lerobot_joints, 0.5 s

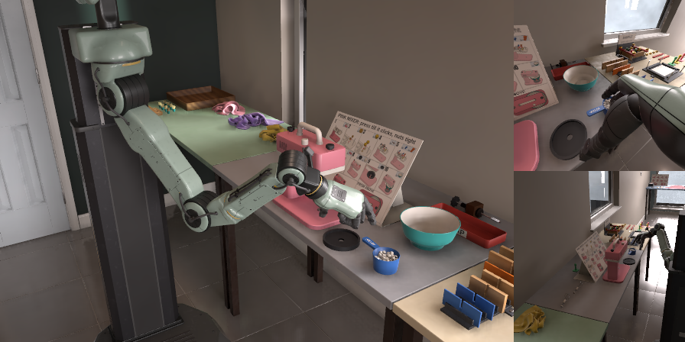R joints -29 34 96 32 -94 13, 553 449 933, -37 39 -85, 76 65 -3, 82, tips 19 -13 147, 20 125 148, 8 52 90, -14 49 79. Torso joints 534. Base. Camera 1423 -300 1549, -81 44 -39, 49 87 -3
{"j1.pos": -29.5, "j2.pos": 33.7, "j3.pos": 95.9, "j4.pos": 32.0, "j5.pos": -93.9, "j6.pos": 13.0, "grip.pos": 71, "thumb_x.pos": 19.1, "thumb_y.pos": -12.7, "thumb_z.pos": 147.2, "index_x.pos": 19.9, "index_y.pos": 124.7, "index_z.pos": 148.2, "middle_x.pos": 7.9, "middle_y.pos": 52.5, "middle_z.pos": 89.7, "ring_x.pos": -13.7, "ring_y.pos": 48.5, "ring_z.pos": 79.4, "t1.pos": 534.3, "forward.pos": 0.0, "left.pos": 0.0, "turn_left.pos": 0.0}

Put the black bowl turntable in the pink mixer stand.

{"j1.pos": -30.8, "j2.pos": 29.5, "j3.pos": 93.6, "j4.pos": 38.6, "j5.pos": -89.3, "j6.pos": 9.0, "grip.pos": 71, "thumb_x.pos": 19.6, "thumb_y.pos": -13.3, "thumb_z.pos": 147.4, "index_x.pos": 19.8, "index_y.pos": 124.7, "index_z.pos": 148.1, "middle_x.pos": 7.9, "middle_y.pos": 52.6, "middle_z.pos": 89.7, "ring_x.pos": -13.7, "ring_y.pos": 48.5, "ring_z.pos": 79.5, "t1.pos": 534.3, "forward.pos": 0.0, "left.pos": 0.0, "turn_left.pos": 0.0}
